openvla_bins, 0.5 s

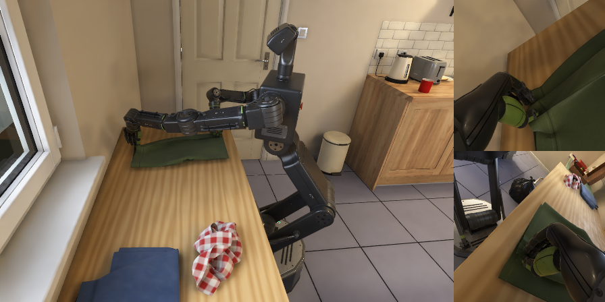R -48 -101 1635, -6 86 51, 23 51 -83, 4, tips 16 40 123, 21 59 125, 4 59 125, -12 59 122, -28 61 109. L -454 -35 1463, -5 86 51, 39 49 -78, 13, tips 15 -33 124, 21 -60 125, 4 -62 125, -13 -62 121, -28 -63 109. Base. Camera 1574, 5 -86 -51

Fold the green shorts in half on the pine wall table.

128 125 133 128 128 128 81 128 121 127 128 135 128 128 134 128 128 135 128 128 136 128 128 124 132 130 114 120 83 129 131 128 128 121 128 128 123 128 128 121 128 128 121 128 128 128 128
